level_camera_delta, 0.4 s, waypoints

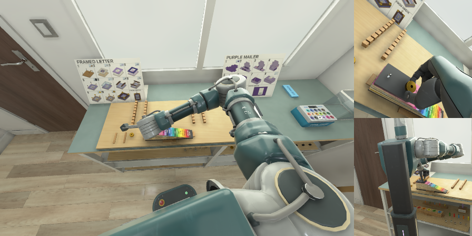R -122 567 314, 0 100 0, -5 0 100, 11, tips 15 29 124, 15 64 125, 6 45 62, -10 43 56, -22 42 51. Base. Head -18 56. Camera 1466, 0 83 56, 100 0 0

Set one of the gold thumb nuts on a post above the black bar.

R500502500501499500507t498495500i502505500m500500503r500499503l500500502 B500500500
